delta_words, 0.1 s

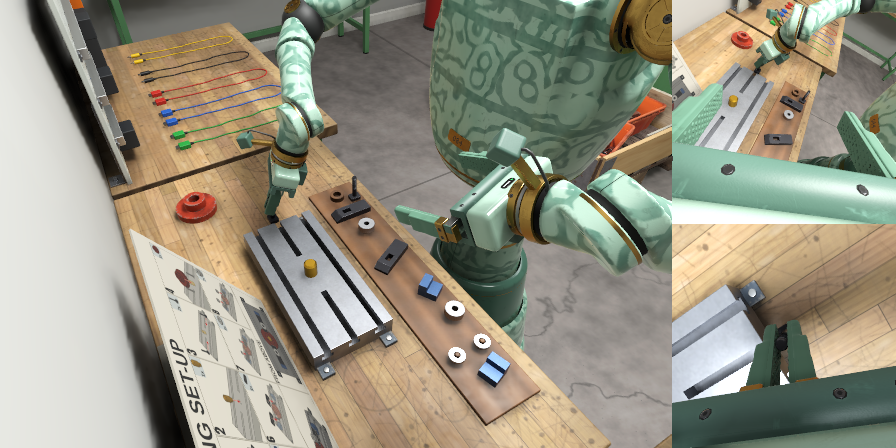R -156 623 714, -37 93 -6, -15 0 99, 9. L 115 361 442, -57 38 73, 74 -16 66, 110. Base. Camera 688, -2 69 73, 100 3 0

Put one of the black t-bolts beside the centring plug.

R right 2 near 4 close 9 L right 0 B500500500
